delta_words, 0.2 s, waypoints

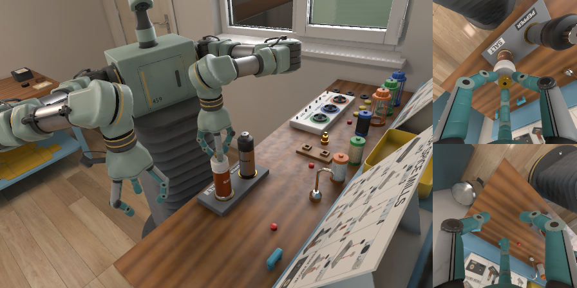R -218 445 463, 0 100 0, 53 0 85, 60, tips 0 -38 146, 33 19 146, -33 19 146. L -50 487 672, 0 100 0, 79 0 62, 30, tips 0 23 147, 20 -12 147, -20 -11 146. Base. Camera 680, -6 56 82, 99 11 0

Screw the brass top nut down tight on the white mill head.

R right 0 open 1t500500500i500500500m500500500 L right 0 tipaway 0 open 1t500500500i500500500m501500500 B500500500
